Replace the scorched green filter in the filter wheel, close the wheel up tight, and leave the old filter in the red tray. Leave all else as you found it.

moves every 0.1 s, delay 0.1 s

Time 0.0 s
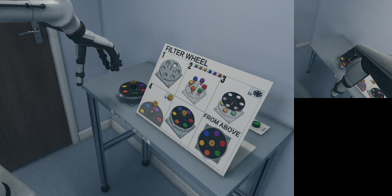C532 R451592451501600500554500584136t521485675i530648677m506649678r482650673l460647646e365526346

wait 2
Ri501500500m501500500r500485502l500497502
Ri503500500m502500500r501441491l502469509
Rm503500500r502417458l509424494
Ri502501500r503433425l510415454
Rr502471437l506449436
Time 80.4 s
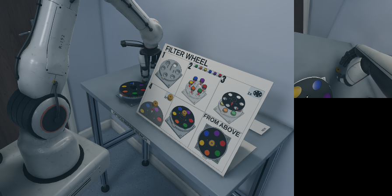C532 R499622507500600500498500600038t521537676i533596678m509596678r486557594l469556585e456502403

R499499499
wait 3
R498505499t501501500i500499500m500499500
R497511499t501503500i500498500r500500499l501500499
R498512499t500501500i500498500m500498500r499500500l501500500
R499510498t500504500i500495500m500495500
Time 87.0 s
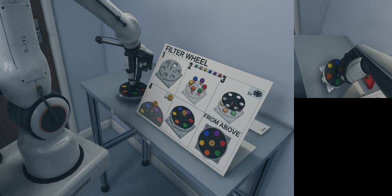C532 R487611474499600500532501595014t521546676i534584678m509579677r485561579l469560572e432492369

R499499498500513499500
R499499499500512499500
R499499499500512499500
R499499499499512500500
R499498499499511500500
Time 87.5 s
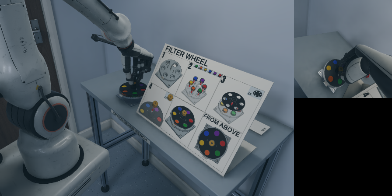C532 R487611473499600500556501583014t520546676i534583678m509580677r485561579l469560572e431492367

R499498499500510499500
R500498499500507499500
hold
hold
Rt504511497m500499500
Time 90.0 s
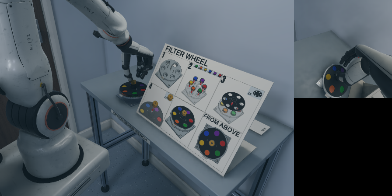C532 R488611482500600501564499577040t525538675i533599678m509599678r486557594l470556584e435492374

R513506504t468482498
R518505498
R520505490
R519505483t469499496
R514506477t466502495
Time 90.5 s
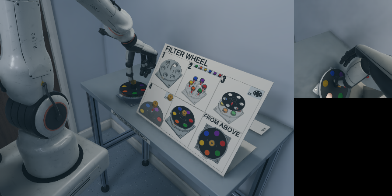C532 R493611485498600501566501575056t533521678i533599678m509599678r486557594l470556584e437492378

R508506474t462504496
R501507474t460502497
R495507476498492498500t457499498
R490507482t456493498
R487507488t454487498
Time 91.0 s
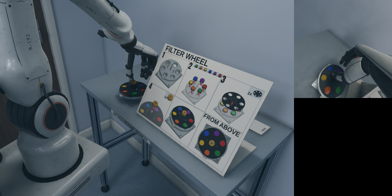C532 R491611479500600502566499575035t540542675i533599678m509599678r486557594l470556584e434492372

R488507495t456482499
R492507501t458477499
R501508506498495500500t462484496
R506502514t499502500
R510500511t520510503
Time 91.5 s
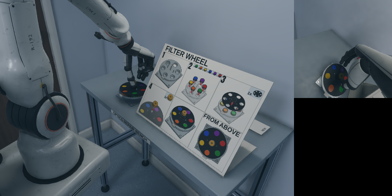C532 R490613482500600499562501578058t495520673i533599678m509599678r486557594l470556584e436492375

R513499505t521515503
R515499500t524522502
R514500496t526526500
R508500490t526522499
R501500485t520512498
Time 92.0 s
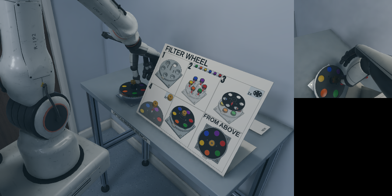C532 R496613481499600499560501580036t522541675i533599678m509599678r486557594l470556584e437492377

R493499484t512503499
R487500487500500500500t507496501
R483500493t505487503
R480501497t504478505
R483502498t506471507
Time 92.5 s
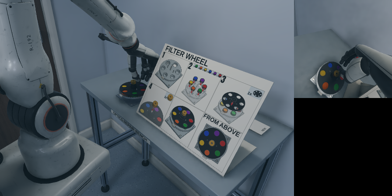C532 R492611478501600501560499580017t522561669i533599678m509599678r486557594l470556584e434492372

Rt508464508
Rt509458509
Rt508453508
R493507493t507448508
R497508497t506443507
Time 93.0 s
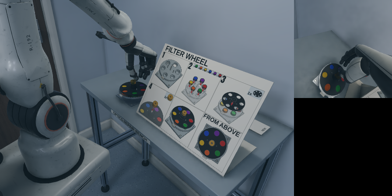C532 R491610479501600501560499580020t526557671i533599678m509599678r486557594l470556584e434492371

R502509503t504440506
R505508506t503442504
R504506505
R501498499t503456500
R496491493t502462499
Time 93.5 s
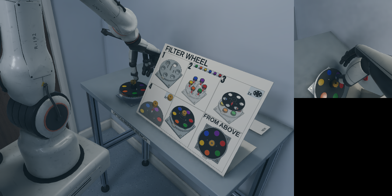C532 R496608485500600500560500580050t528528677i533599678m509599678r486557594l470556584e437492377

R491490486t500466499
R487495481t496472499
R488496483t494522501
R488500484t495534501
R489505486t497530500
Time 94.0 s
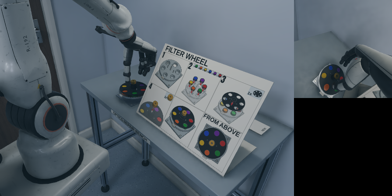C532 R489606476500600500561500580053t521525678i533599678m509599678r486557594l470556584e432492368

R491509489t499514499
R495514493
R498516497t500502499
R500511499
hold
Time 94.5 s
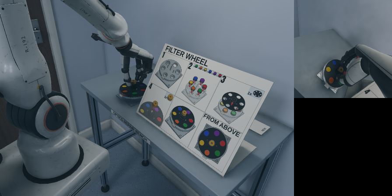C532 R487613474500600500561500580044t521534676i533599678m509599678r486557594l470556584e432492368

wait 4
R501500500
hold
hold
hold
R503499503
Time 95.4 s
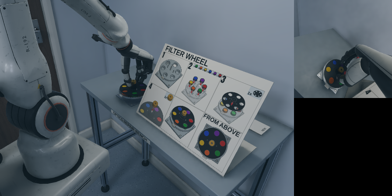C532 R488613474500600500561500580044t521534676i533599678m509599678r486557594l470556584e432492369

R505498508
R502499513
R498499515
R500499516
R506499516t502509500
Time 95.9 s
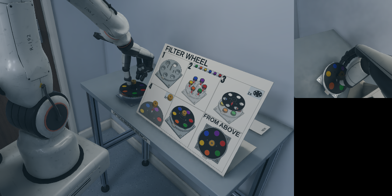C532 R488613480499600499561501580054t521524677i533599678m509599678r486557594l470556584e435492374

R513499513t502513499
R518499507t498517498
R519499498t493518497
R516500489t490510498
R509501484t493501500
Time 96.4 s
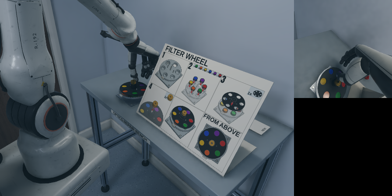C532 R496613482499600499561501579034t521543675i533599678m509599678r486557594l470556584e437492378

R502500483t496496501
R495499485t500493501
R489499487t502493501
R486499494t503494501
R484500501
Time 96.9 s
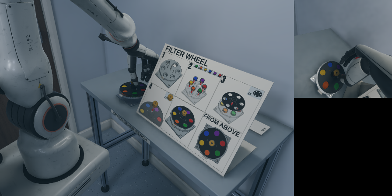C532 R492612476500600500560500580044t518534676i533599678m509599678r486557594l470556584e434492372

R486500509t505497501
R490500514t506500500
R498500517t507503500
R505500517t506508499
R512499513t503511499
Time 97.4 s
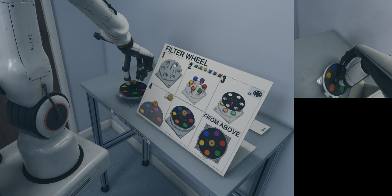C532 R489613482500600499561501580054t526524678i533599678m509599678r486557594l470556584e436492376

R517499507t498514498
R519499499t493513498
R517499491t489510498
R510500484t488502499
R503501482t492497500
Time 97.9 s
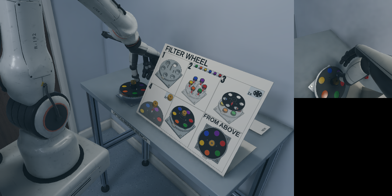C532 R496613481499600499561501579035t521543675i533599678m509599678r486557594l470556584e437492377

R495500484t496495501
R489500487t500494502
R486499495t502495501
R485500502t504496501
R487500509t505498501
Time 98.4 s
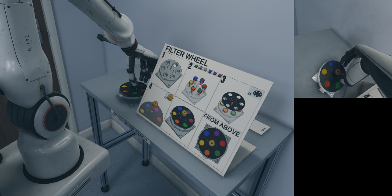C532 R491613476500600500560500580045t516533676i533599678m509599678r486557594l470556584e434492371

R490500514t507500501
R497500517
R505499517t506508499
R513499513t503511498
R517499507t499514498
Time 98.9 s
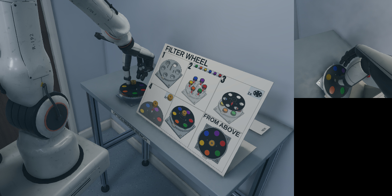C532 R491613484499600499561501579048t531529677i533599678m509599678r486557594l470556584e436492377

R519499499t493514498
R517499491t490511498
R513499486t487511498
R505501481t485501499
R495501484t491496500
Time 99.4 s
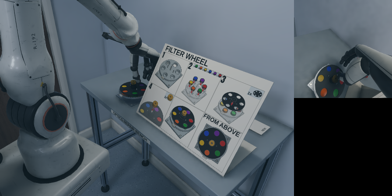C532 R496613478499600500561501579035t520543674i533599678m509599678r486557594l470556584e437492376

R489501487t493493501
R486499495t501493502
R485499500t505494502
R490500501t507496501
R497500501500500500500t508499501
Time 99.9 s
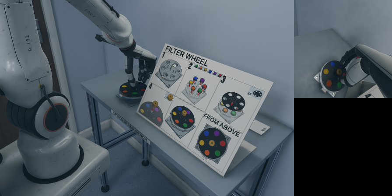C532 R490613476500600500560500580046t518532677i533599678m509599678r486557594l470556584e434492371

R500499501t507501500
R500499501
Rt504503500
Rt504504500
hold
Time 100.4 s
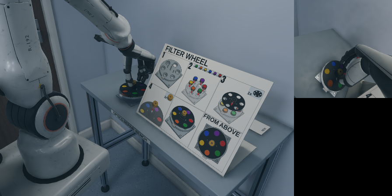C532 R490613476500600500560500580047t522531677i533599678m509599678r486557594l470556584e434492371

R499499504t503505499
R496498510t502506499
R497498515
R502498518t502509499
R509498516t501511498
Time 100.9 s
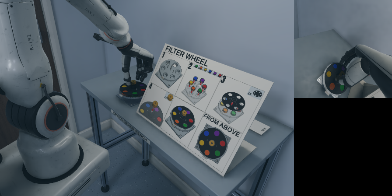C532 R488613481500600499561501580051t526527678i533599678m509599678r486557594l470556584e435492375

R515498511t497513498
R519499503t494512498
R518500494t491507499
R513500488t492501500
R507500483t493496501
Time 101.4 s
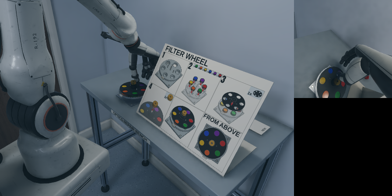C532 R496613481500600500561500580034t521543675i533599678m509599678r486557594l470556584e437492378

R500499483t497494501
R493499485t499493501
R488499491t502494501
R485500497
R485500504t504497500
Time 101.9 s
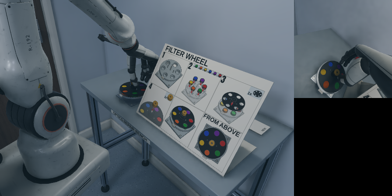C532 R492613476500600500560500580044t518534677i533599678m509599678r486557594l470556584e434492371

R488500511t505499500
R494500516t506501500
R501499517t507506500
R508499516t505510499
R515499512t502514499
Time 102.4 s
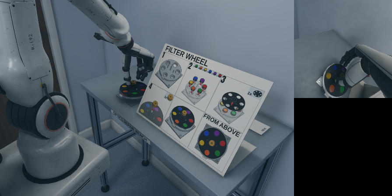C532 R489613482500600499561501580055t527523678i533599678m509599678r486557594l470556584e436492376

R518499504t497516498
R519499495t491514498
R515499488t488510498
R508501483t489501499
R500500483t493497500
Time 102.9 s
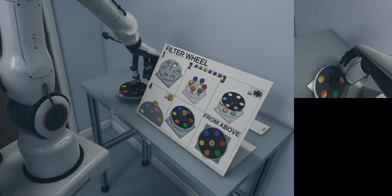C532 R496613480500600500561500580034t522543675i533599678m509599678r486557594l470556584e437492376

R493499485t496494501
R487499490t501493502
R484500497t503494502
R486500505t504496501
R488500511t505498500
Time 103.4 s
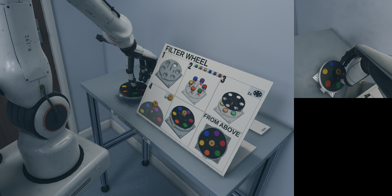C532 R490613477500600500560500580047t516531677i533599678m509599678r486557594l470556584e434492371

R493500516t507501500
R501499518
R509499517t506510499
R515499513t502513498
R519499505t497516498
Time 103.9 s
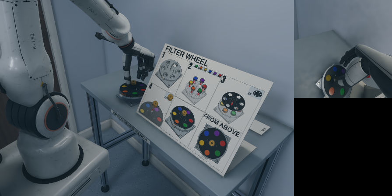C532 R491613484500600499561501579046t531531677i533599678m509599678r486557594l470556584e437492378

R519500495t493511498
R516500487t490506499
R508500481t492499500
R499500481t495496501
R492499485t500494501
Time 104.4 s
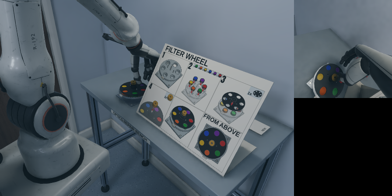C532 R496613478500600500561500580038t519540675i533599678m509599678r486557594l470556584e436492375

R486499490t502494501
R483499496
R485500501t502497501
hold
Rt503500500
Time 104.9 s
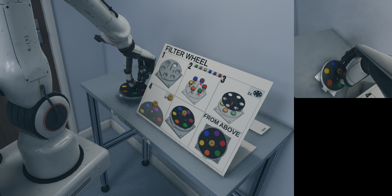C532 R490613476500600500560500580046t519532677i533599678m509599678r486557594l470556584e433492371

Rt503502500
Rt504502500
R498499503t503503500
R496499510t503503500
R497499516t504505499
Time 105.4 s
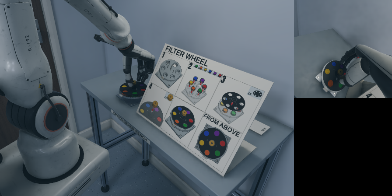C532 R488613478500600500560500580050t520527678i533599678m509599678r486557594l470556584e434492372

R502499518
R509499516t503511498
R515499510t499515498
R518499503t494515498
R517500494t491510498
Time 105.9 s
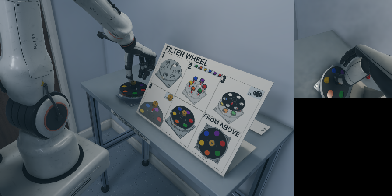C532 R494613484500600500561501579036t527541675i533599678m509599678r486557594l470556584e437493378

R513500487t490503499
R507500483t494498500
R499499483t496495501
R493499485t500493502
R488499489t502494502
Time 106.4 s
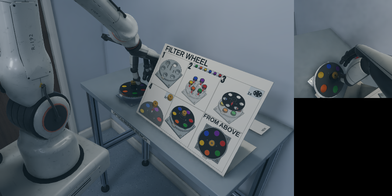C532 R494613476500600500561500580041t519537676i533599678m509599678r486557594l470556584e435492374

R484500496t503495501
R483500504
R486500512
R494499517t504502500
R501500519
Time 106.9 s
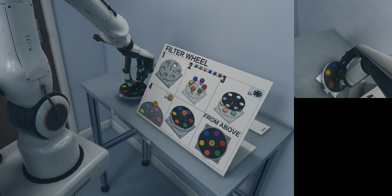C532 R488613479500600500560500580052t519526677i533599678m509599678r486557594l470556584e434492373

R509500517t504509499
R516499512t501513498
R520499504t497515498
R519499495t492511498
R516499487t489506499
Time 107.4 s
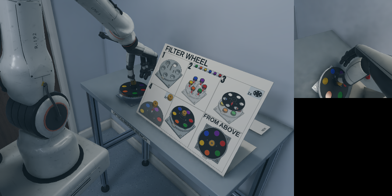C532 R495613484500600500561500579037t526540676i533599678m509599678r486557594l470556584e438493379

R508501481t493499500
R499500481t496496501
R492499485t500494501
R486499490t502495501
R483500497t502496501
